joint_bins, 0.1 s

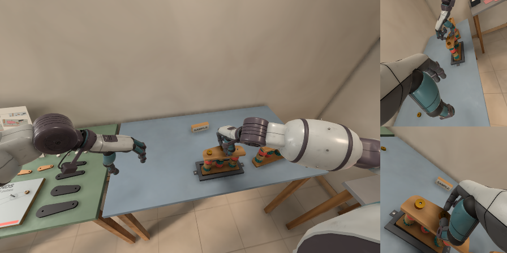R joints 40 72 -49 132 32 -67 62, 523 -299 946, 0 -1 -100, 100 0 0, 11, tips 24 36 133, 26 80 135, 9 56 79. L joints 86 63 -86 128 81 -49 -6, 499 118 1029, 0 0 -100, -34 94 0, 79, tips 22 -8 153, 34 -107 155, 9 -108 155. Torso joints 545. Camera 137 -23 1528, 69 -19 -70, -27 -96 0

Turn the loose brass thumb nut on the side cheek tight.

132 132 125 123 148 146 92 29 128 128 128 128 129 128 128 128 130 128 128 128 128 128 128 128 169 128 128 128 128 128 128 128 128 128 128
